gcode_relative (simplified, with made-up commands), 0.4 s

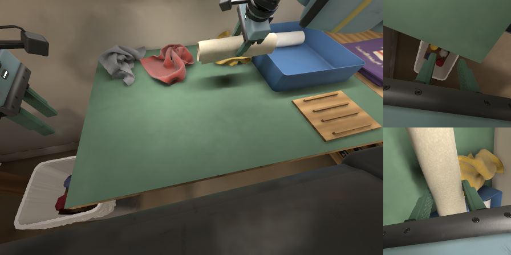R 648 -262 143, 45 -1 -89, 89 -1 45, 53. L 443 246 149, -1 1 -100, -99 -16 0, 40. Base. Head -12 58. Camera 212 -15 394, 52 -11 -85, -21 -98 0

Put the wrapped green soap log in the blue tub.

T1 G91 G1 X0.0 Y0.0 Z0.0 A0.0 B0.0 C0.0 S48.9
M100 (base) 1.7 -18.6 0.0
